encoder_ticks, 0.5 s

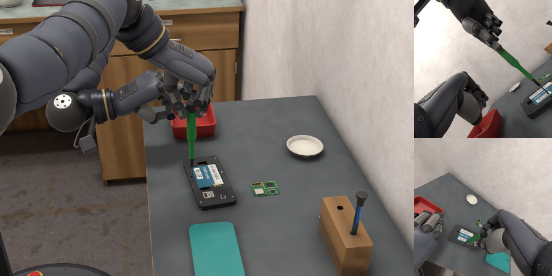R joints 42 43 -78 124 15 -77 72, 427 -102 1029, -1 0 -100, 99 17 -1, 3, tips 15 35 124, 15 60 125, 7 45 62, -10 43 56, -22 42 51. L joints 30 4 -110 77 -53 -115 108, 408 9 964, 78 31 -54, -55 -5 -83, 0, tips 21 -44 80, 18 -46 124, 6 -43 74, -10 -40 66, -22 -39 59. Torso joints 921. Base. Camera 509 -868 1489, -6 83 -56, 100 7 -1
2531,2535,1155,3458,2224,1173,2862,3,15,35,124,15,60,125,7,45,62,-10,43,56,-22,42,51,2387,2093,791,2919,1444,740,3280,0,21,-44,80,18,-46,124,6,-43,74,-10,-40,66,-22,-39,59,921,0,0,2048

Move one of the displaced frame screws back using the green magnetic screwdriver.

2528,2534,1154,3456,2220,1175,2863,0,16,45,121,17,50,122,7,45,62,-11,43,56,-22,42,51,2387,2093,791,2919,1444,740,3280,0,21,-44,80,17,-48,125,6,-43,74,-10,-40,66,-22,-39,59,921,0,0,2048
